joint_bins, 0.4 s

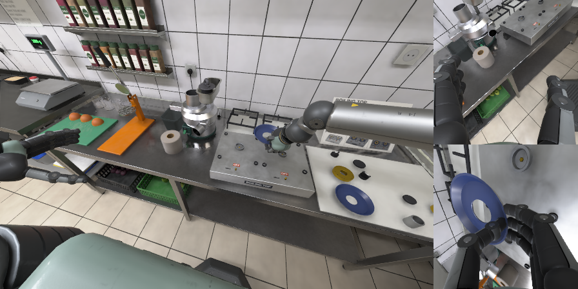R joints 106 31 -113 103 -53 -19 -35, 660 -96 997, 56 14 -82, -80 -20 -57, 0, tips 0 -7 144, 23 5 145, 0 7 146, -23 5 145. L joints 104 143 -75 129 -64 45 134, 279 479 1159, 73 -46 -51, -65 -70 -30, 126, tips 0 76 145, 23 -74 147, 0 -74 147, -23 -74 147. Torso joints 745. Base. Head 16 45. Camera 131 24 1474, 68 19 -71, 27 -96 0

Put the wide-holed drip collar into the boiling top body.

126 121 130 127 129 127 127 0 128 128 128 128 128 128 128 127 127 128 128 128 128 128 128 128 128 128 128 255 128 128 128 128 128 128 128 128 128 128 128 128 128 128 128 128 128 128
